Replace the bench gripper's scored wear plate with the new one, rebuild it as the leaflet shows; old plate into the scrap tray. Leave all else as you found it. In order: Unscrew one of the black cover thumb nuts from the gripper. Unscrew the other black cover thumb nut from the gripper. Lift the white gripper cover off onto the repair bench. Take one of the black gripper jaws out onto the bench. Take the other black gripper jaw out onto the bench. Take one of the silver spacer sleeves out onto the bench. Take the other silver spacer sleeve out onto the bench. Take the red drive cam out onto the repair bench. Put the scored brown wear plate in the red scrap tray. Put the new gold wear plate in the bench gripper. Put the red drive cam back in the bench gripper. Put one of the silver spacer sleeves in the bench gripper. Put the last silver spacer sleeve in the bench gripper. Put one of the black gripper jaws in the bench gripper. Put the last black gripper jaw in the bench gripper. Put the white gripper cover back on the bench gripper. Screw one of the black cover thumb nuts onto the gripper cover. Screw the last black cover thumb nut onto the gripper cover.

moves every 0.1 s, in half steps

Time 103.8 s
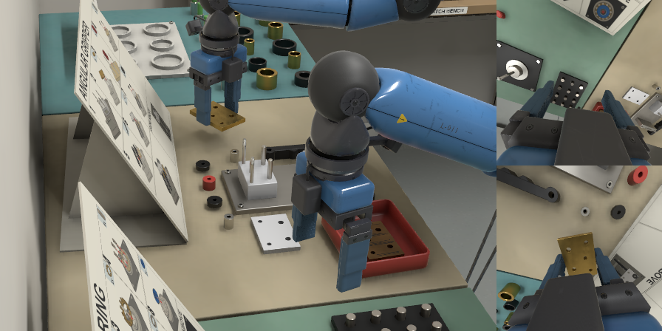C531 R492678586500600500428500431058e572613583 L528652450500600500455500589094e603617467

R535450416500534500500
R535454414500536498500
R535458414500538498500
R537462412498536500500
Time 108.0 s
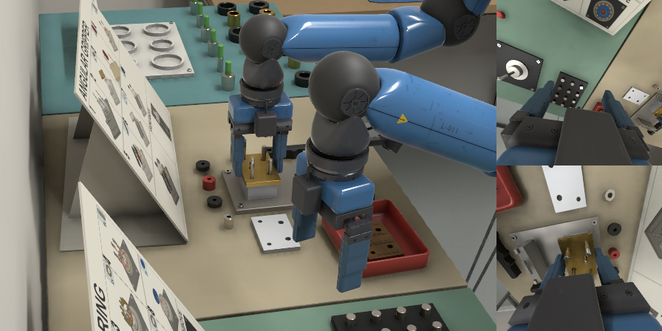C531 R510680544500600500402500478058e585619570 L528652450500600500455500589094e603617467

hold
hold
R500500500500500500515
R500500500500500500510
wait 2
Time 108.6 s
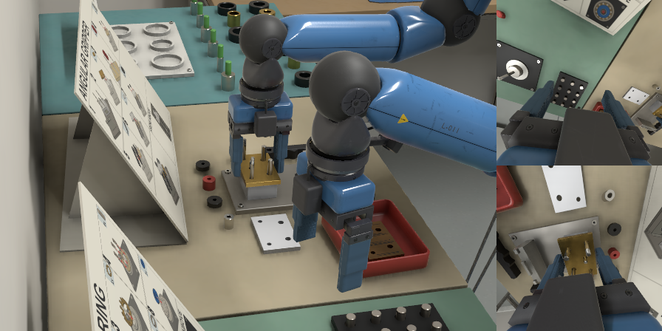C531 R510680544500600500402500478068e585619570 L528652450500600500455500589094e603617467

hold
R502500500
R502492500
R502480500
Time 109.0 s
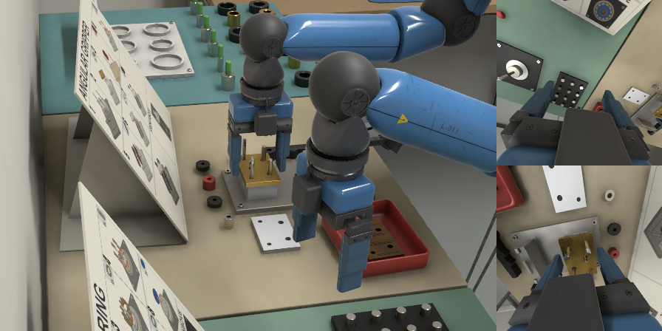C531 R510678544500600500402500478068e585619570 L528652450500600500455500589094e603617467

R500464500
R500450500
R488446501500518500462
R468452504500548500500
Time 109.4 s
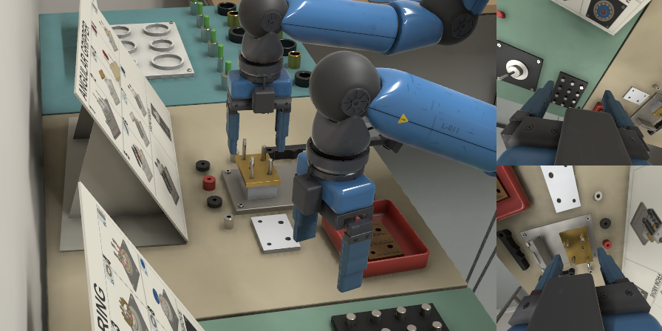C531 R509669544500600500401500484068e584618570 L528652450500600500455500589094e603617467

R450468505500574500500
R442492507500592500500
R445512507500600500500
R452526505500602500500
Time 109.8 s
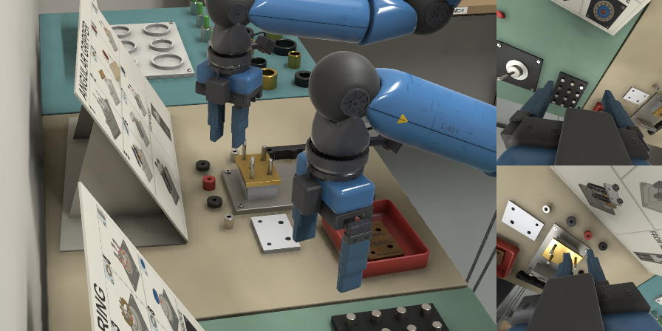C531 R496668546500600500418500557030e574613568 L528652450500600500455500589094e603617467

R462540504500602500500
R472554502500600500500
R482554503500582502500
R492542502500552502500
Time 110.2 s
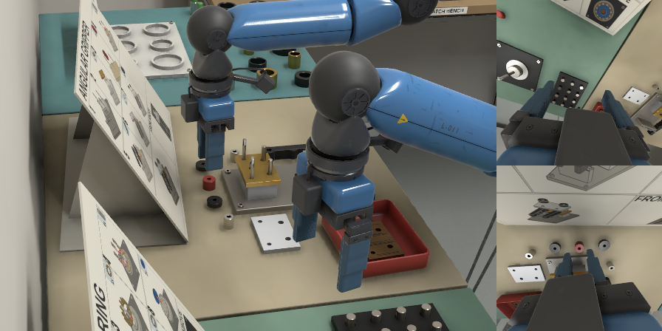C531 R490679546500600500471500596030e566609567 L528652450500600500455500589094e603617467

R498526500500526502500
R500510500500510502500
R502502500
hold
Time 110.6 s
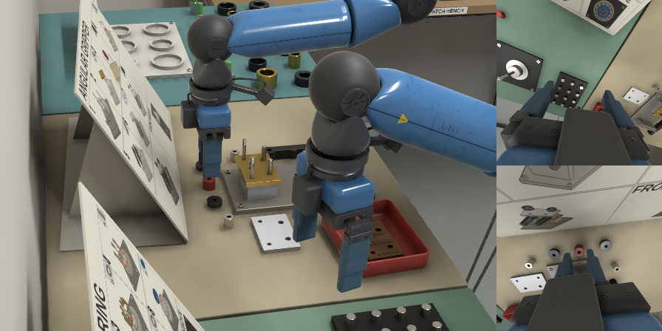C531 R490681546500600500478500598030e566609567 L528652450500600500455500589094e603617467

hold
R500514500
R500528500
R500528500
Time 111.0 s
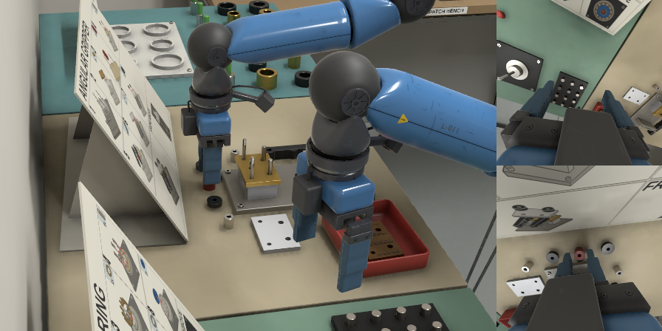C531 R490685546500600500478500598030e565608567 L528652450500600500455500589094e603617467

R500524500
R500518500
R500512500
hold
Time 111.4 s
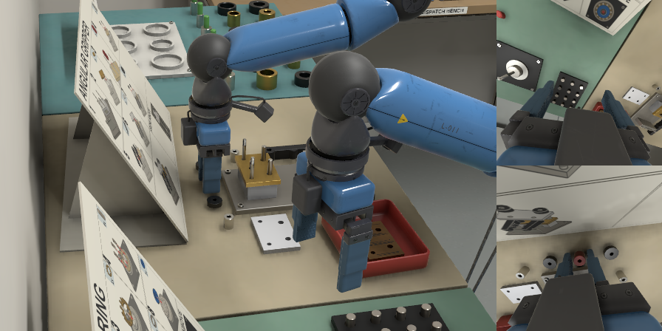C531 R490689546500600500478500598030e564607566 L528652450500600500455500589094e603617467

hold
R502500500498500500470
R502500500
hold
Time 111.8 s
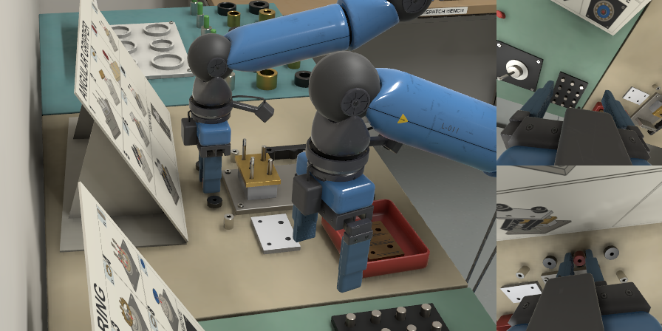C531 R490689546500600499478500598026e564607567 L528652450500600500455500589094e603617467

hold
hold
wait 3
R500496500
R500494500
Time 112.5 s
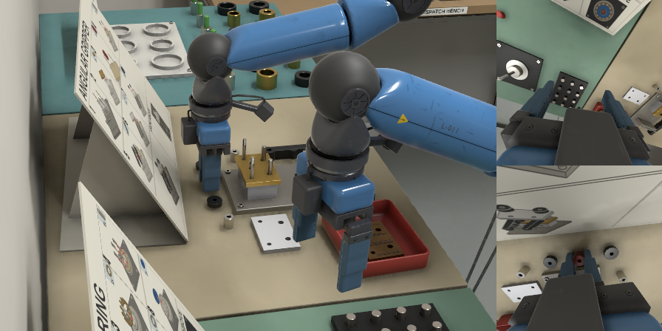C531 R490689546500600499478500598021e564607567 L528652450500600500455500589094e603617467

R500490500
R502482500500496500500
R506472500502478500500
R510462499502458500500
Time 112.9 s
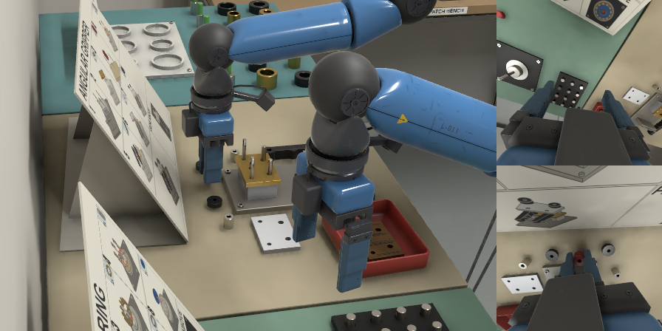C531 R490685546499600500471500596021e566609567 L528652450500600500455500589094e603617467

R520456497500430498500
R528452496500406498500
R532456494500396500500
R536462494500394500500
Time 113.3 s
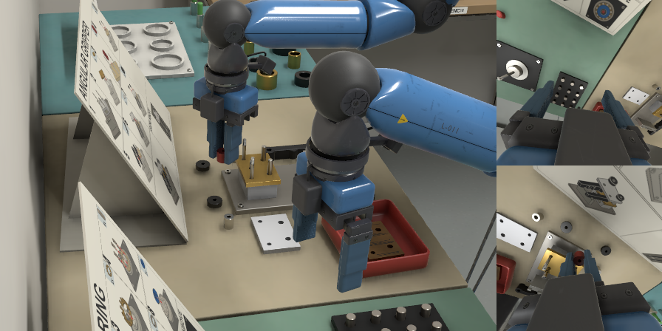C531 R497673545499600500413500549021e573613568 L528652450500600500455500589094e603617467

R543466493500394498500
R547472493500400498500
R540488494500424500500
R532504494500450500500
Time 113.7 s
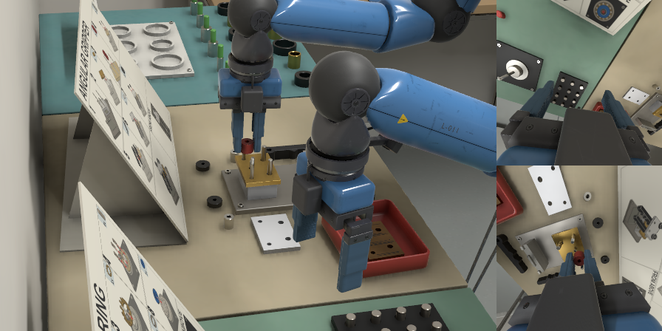C531 R506669544500600500401500485021e581617569 L528652450500600500455500589094e603617467

R518512497500474500500
R504514500500492500500
R500510500
R500506500
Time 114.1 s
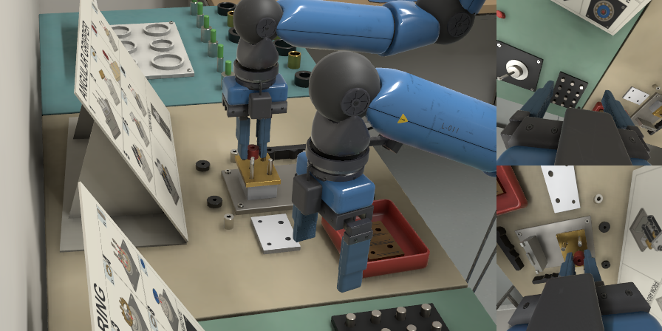C531 R507672544500600500403500478021e583618569 L528652450500600500455500589094e603617467

R500504500
hold
hold
R500502502
R500506502
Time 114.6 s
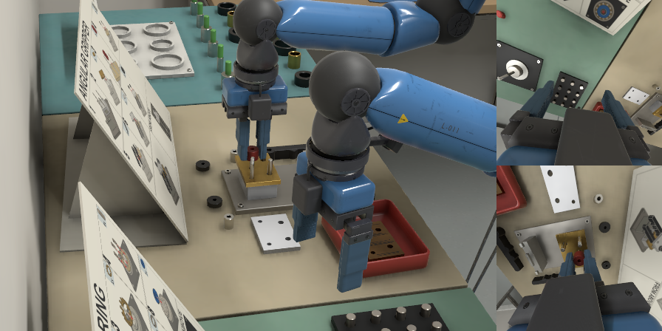C531 R507672544500600500402500478021e583618570 L528652450500600500455500589094e603617467

R500510500
R500512500
R502514500
R502514500
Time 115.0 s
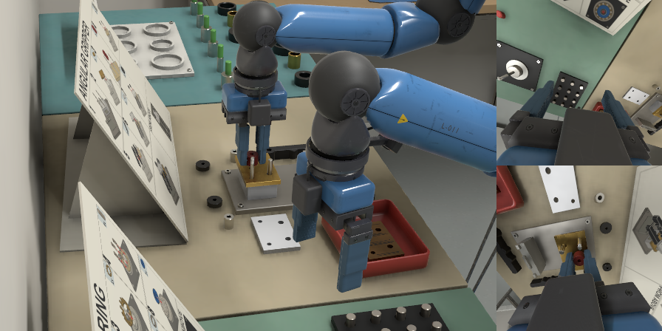C531 R507675544500600500402500478021e583618570 L528652450500600500455500589094e603617467

R500512500
R500508500
hold
hold
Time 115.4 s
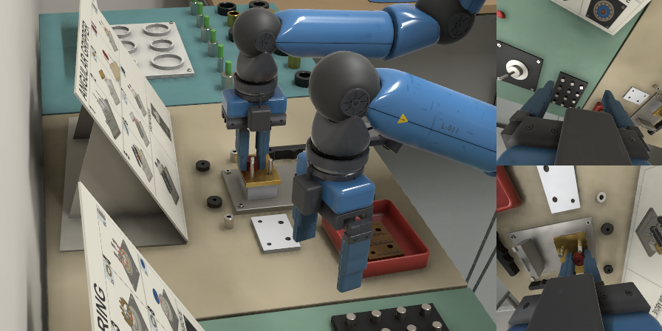C531 R507677544500600500402500478021e583618570 L528652450500600500455500589094e603617467

hold
R500500500500500500515
R500500500500500500509
hold
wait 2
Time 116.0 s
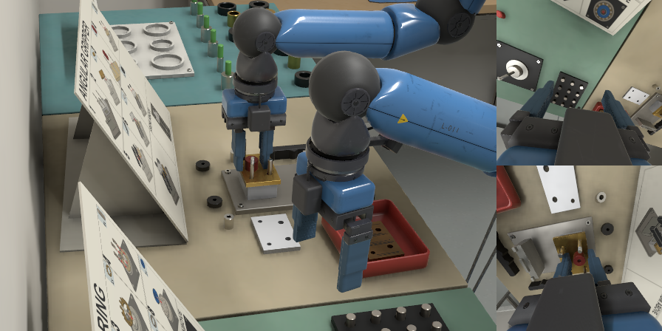C531 R507677544500600500402500478030e583618570 L528652450500600500455500589094e603617467

hold
R502494500
R502486500
R500474500
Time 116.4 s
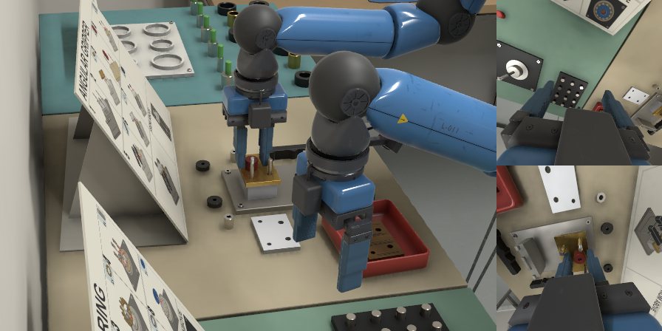C531 R507676544500600500402500478030e583618570 L528652450500600500455500589094e603617467

R500462500
R497456488500500500494
R488456467
R477472441
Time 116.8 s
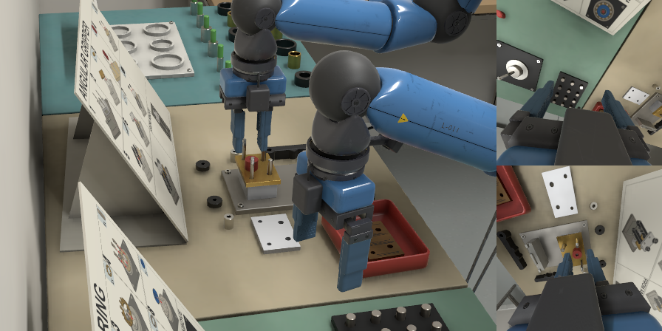C531 R506667541500600500402499478030e581617568 L528652450500600500455500589094e603617467

R471504416
R469534412
R473556422500500500500
R481562445
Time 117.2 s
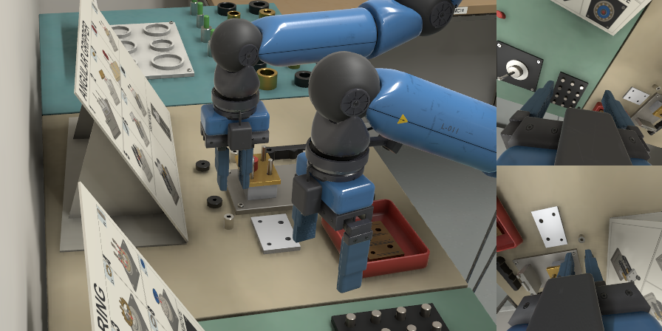C531 R499675521501600500403501478024e571610558 L528652450500600500455500589094e603617467

R492554471
R499536490
hold
R500502502
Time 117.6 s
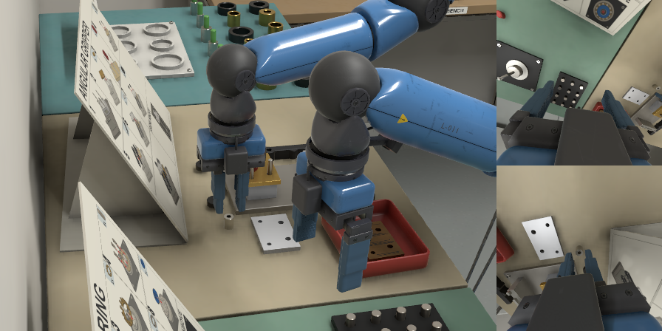C531 R499681519500600500402500478024e568607555 L528652450500600500455500589094e603617467

hold
hold
hold
hold
R500500500
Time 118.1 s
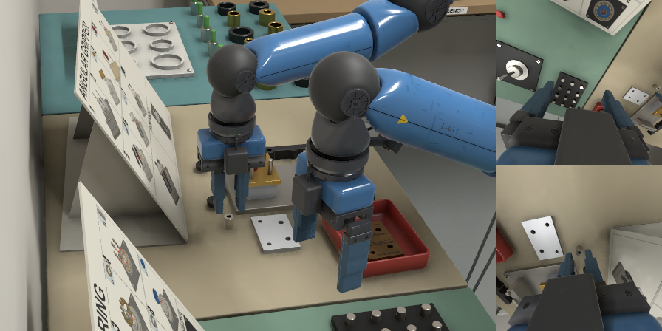C531 R499681519500600500402500478024e568607555 L528652450500600500455500589094e603617467

hold
hold
R500514500
R498528500
R498528500
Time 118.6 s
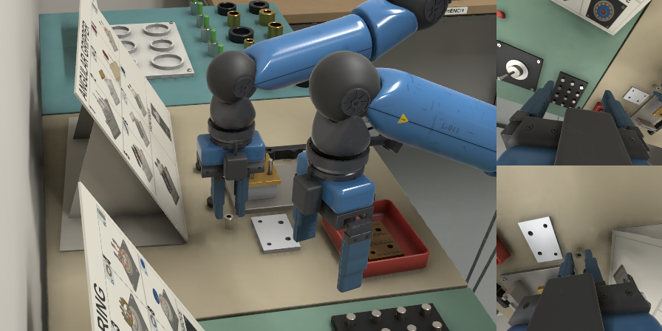C531 R498684519500600500402500478024e567606555 L528652450500600500455500589094e603617467

R500524500
R500518500
R500510500
R500504500
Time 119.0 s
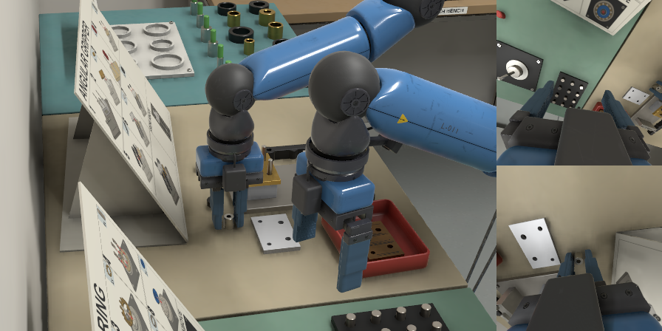C531 R498689519500600500402500478024e565605554 L528652450500600500455500589094e603617467

R502502500
hold
R500500500500500500476
hold
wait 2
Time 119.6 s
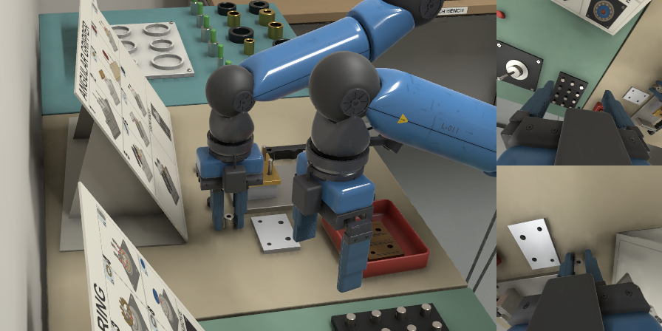C531 R498689519500600500402500478024e565605554 L528652450500600500455500589094e603617467

hold
hold
hold
hold
R502494500
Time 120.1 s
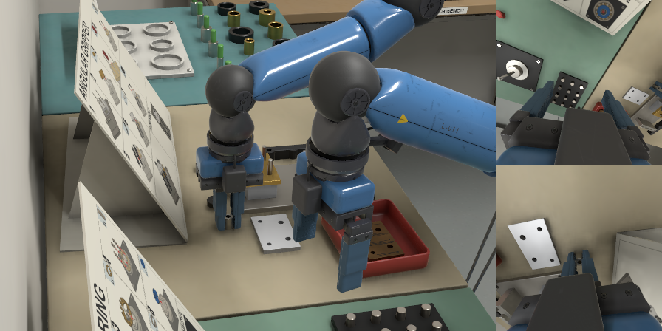C531 R498689519500600500402500478015e565605554 L528652450500600500455500589094e603617467

R502486500
R502476500
R500466502
R502456504
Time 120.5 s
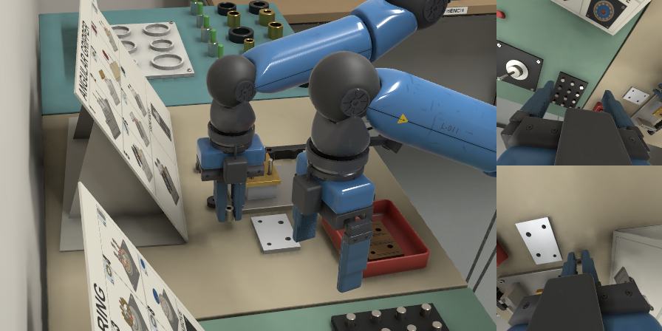C531 R498684519500600500402500478015e567607555 L528652450500600500455500589094e603617467

R505448510
R514440527
R521436543
R529446556
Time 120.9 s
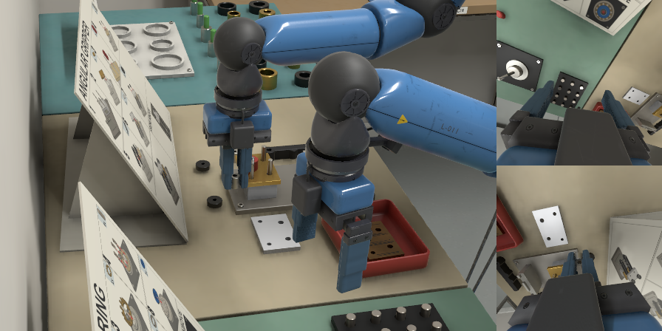C531 R501671524499600500402499478015e573611560 L528652450500600500455500589094e603617467

R532460560
R529480552
R520496537
R509502519
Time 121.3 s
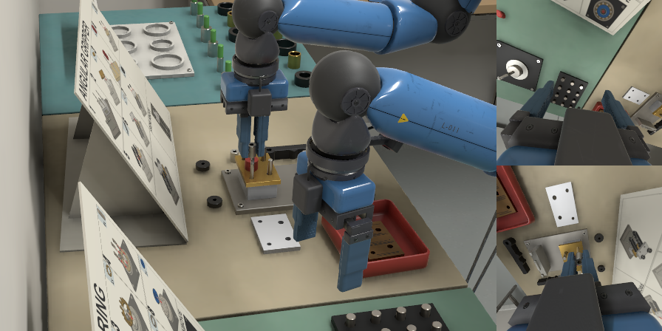C531 R507666535500600500402500478015e580616566 L528652450500600500455500589094e603617467

hold
R500500500
hold
hold
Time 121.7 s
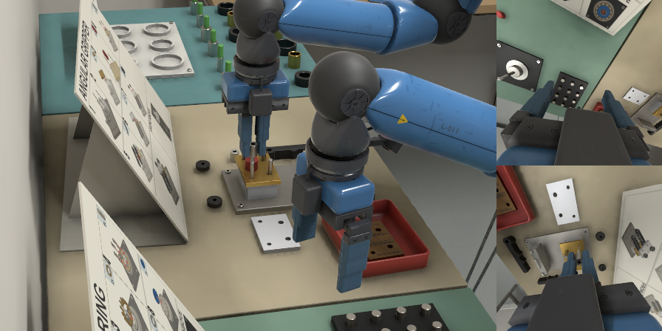C531 R507666536500600500402500478015e581616566 L528652450500600500455500589094e603617467

R502502500
R502506500
R500510500
R500512500
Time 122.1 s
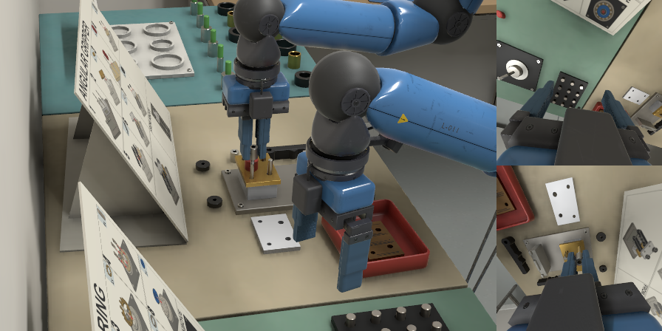C531 R507668536500600500402500478015e581616566 L528652450500600500455500589094e603617467

R500514500
R502514500
R500510500
R500508500
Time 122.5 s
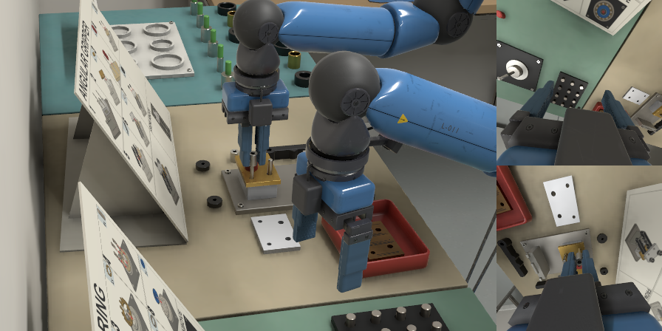C531 R507670536500600500402500478015e581617566 L528652450500600500455500589094e603617467

hold
hold
hold
R500510500
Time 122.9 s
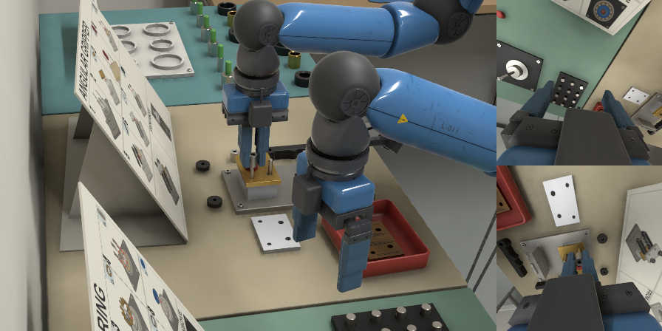C531 R507671536500600500402500478015e581617566 L528652450500600500455500589094e603617467

R500520500
R500524500
R502524500
R500516500
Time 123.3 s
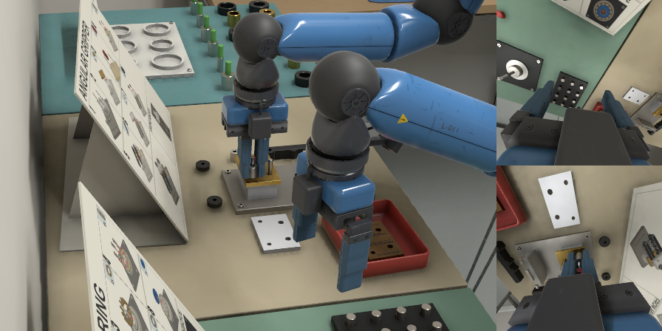C531 R507676536500600500402500478015e581617566 L528652450500600500455500589094e603617467

R500510500
hold
hold
hold
R500500500500500500515
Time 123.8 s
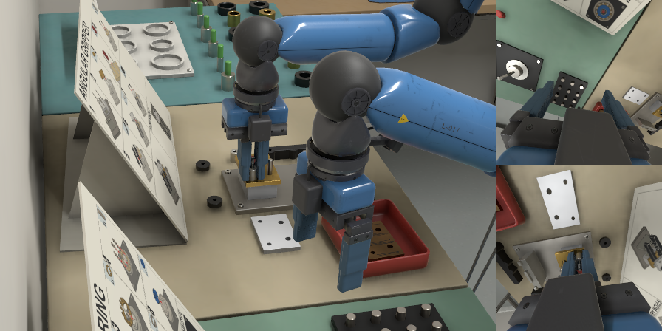C531 R507677536500600500402500478015e581617566 L528652450500600500455500589094e603617467

R500500500500500500509
hold
hold
hold
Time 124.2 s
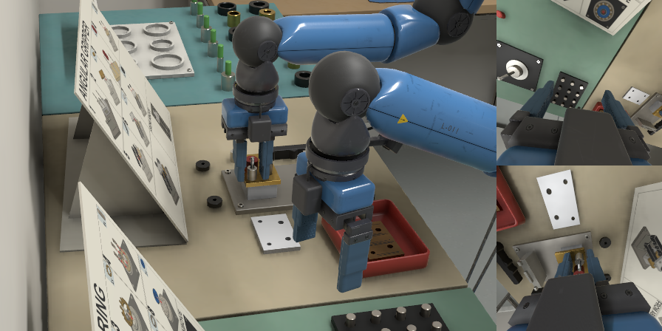C531 R507677536500600500402500478030e581617566 L528652450500600500455500589094e603617467

hold
hold
R502490500
R502478500
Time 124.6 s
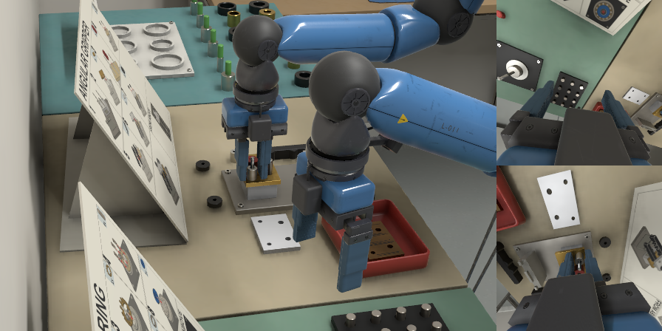C531 R507676536500600500402500478024e581617567 L528652450500600500455500589094e603617467

R500468500
R500460504
R494462526
R489474551
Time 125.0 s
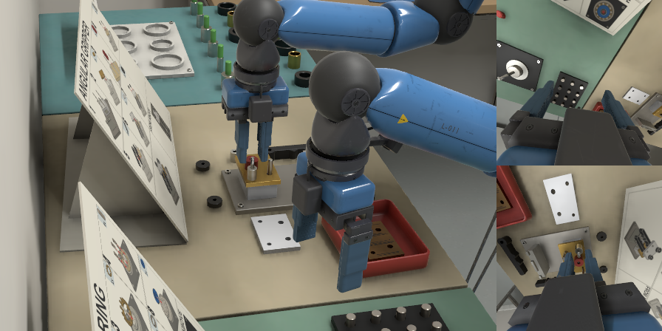C531 R507668538500600500402500478024e581617567 L528652450500600500455500589094e603617467

R485498577
R480522597
R478542601
R480550593
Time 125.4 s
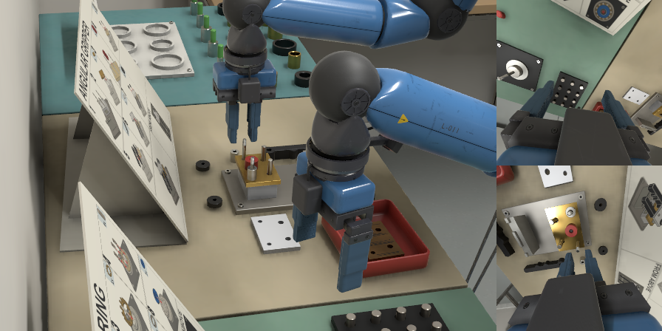C531 R502672558500600499402500478024e581617574 L528652450500600500455500589094e603617467

R486548569
R490540541
R495524518
hold
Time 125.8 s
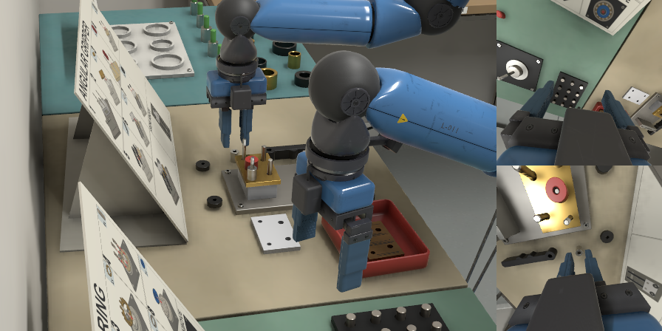C531 R500681569500600499402500478024e579617577 L528652450500600500455500589094e603617467

R502500500
hold
hold
hold
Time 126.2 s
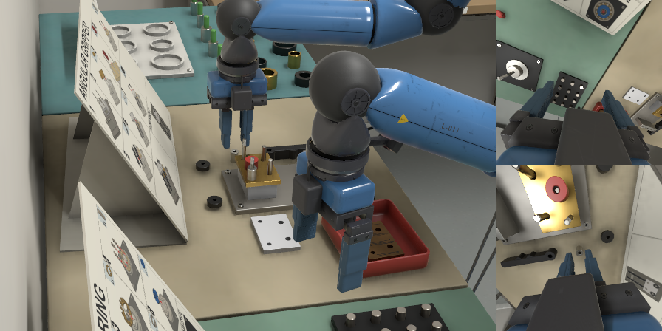C531 R500681569500600500402500478024e580617577 L528652450500600500455500589094e603617467

R500514500
R498526500
R498528500
R500524500
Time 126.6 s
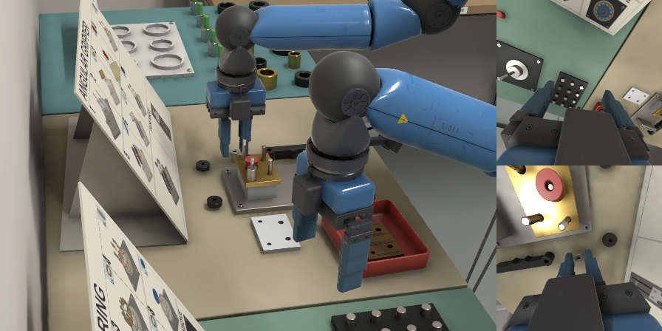C531 R500686569500600500402500478024e579617577 L528652450500600500455500589094e603617467

R502518502
R500512500
R500506500
hold
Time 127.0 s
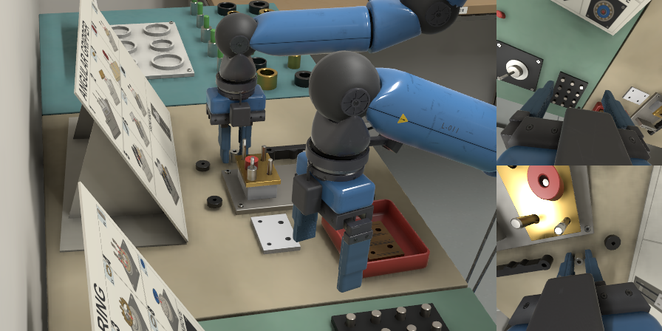C531 R500689569500600500402500478024e578616577 L528652450500600500455500589094e603617467

hold
R500500500500500500476
R502500500
hold
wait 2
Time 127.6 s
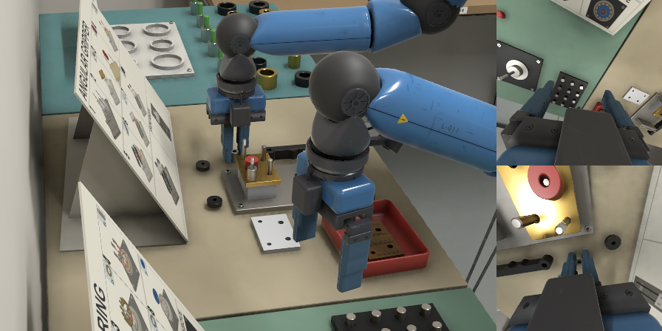C531 R500689569500600500402500478015e578617577 L528652450500600500455500589094e603617467

hold
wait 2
R500494500
R500486500
R500476500
